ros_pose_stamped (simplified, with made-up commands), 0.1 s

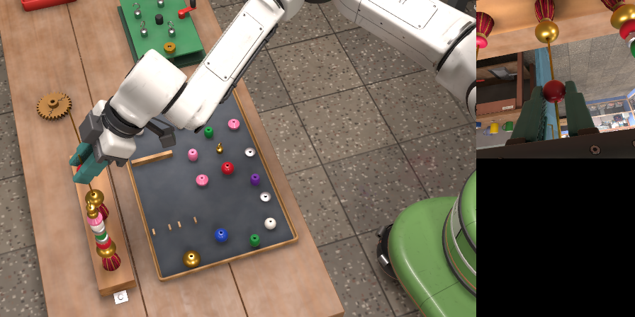R 951 -286 186, 63 -11 -77, 17 99 0, 25. Base. Camera 996 369 1095, -26 -50 -83, -89 46 0
pose: {position: {x: 0.9514, y: -0.2863, z: 0.1860}, orientation: {x: 0.081, y: 0.937, z: -0.029, w: 0.338}}
gripper: {position: 0.0250}
base: {forward: 0.0000, left: 0.0000, turn_left: 0.000}

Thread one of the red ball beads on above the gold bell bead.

pose: {position: {x: 0.9511, y: -0.2864, z: 0.1478}, orientation: {x: 0.081, y: 0.937, z: -0.030, w: 0.338}}
gripper: {position: 0.0221}
base: {forward: -0.0001, left: 0.0000, turn_left: 0.000}
